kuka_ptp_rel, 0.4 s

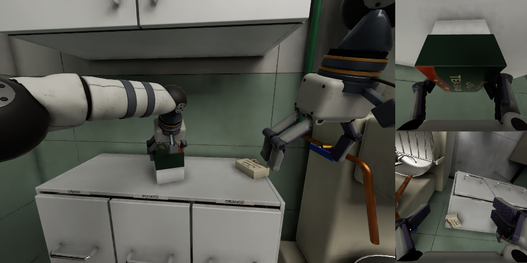R joints 157 35 71 91 -57 -91 39, 402 -153 1135, 30 7 -95, -23 97 0, 120. L joints 139 8 50 55 -76 -69 65, 624 166 1062, 57 26 -78, -41 91 0, 88. Torso joints 429. Camera 114 9 1249, 97 10 -22, 10 -100 0

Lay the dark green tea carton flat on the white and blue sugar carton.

R: PTP_REL {A1 0.04, A2 -0.01, A3 0.02, A4 -0.06, A5 0.00, A6 -0.03, A7 -0.03}
L: PTP_REL {A1 0.06, A2 0.06, A3 -0.09, A4 0.22, A5 -0.03, A6 0.12, A7 0.14}
L: GRIP(119.9)
